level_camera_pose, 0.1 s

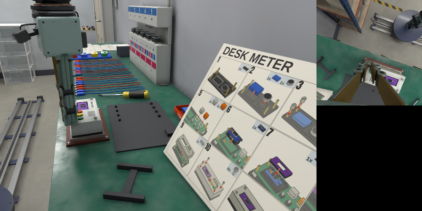R -227 267 550, 0 100 0, -50 0 86, 15. Base. Camera 346, 1 40 92, 100 -1 0
R443567388500600500450500586015 B500500500

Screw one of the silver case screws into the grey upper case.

R444567387500600500424500565015
